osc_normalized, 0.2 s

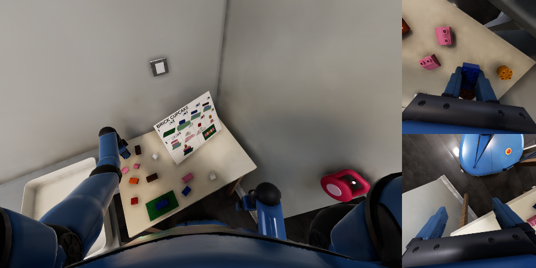R 216 -224 169, 0 0 -100, 0 100 0, 94. L 578 441 50, 0 0 -100, 73 69 0, 31. Base. Camera 103 -4 904, 58 -3 -82, -6 -100 0

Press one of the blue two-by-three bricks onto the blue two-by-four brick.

[0.000, 0.000, 0.000, 0.000, 0.000, 0.000, -1.00, -0.037, -0.034, 0.046, 0.000, 0.001, -0.014, 1.00, 0.000, 0.000, 0.000]
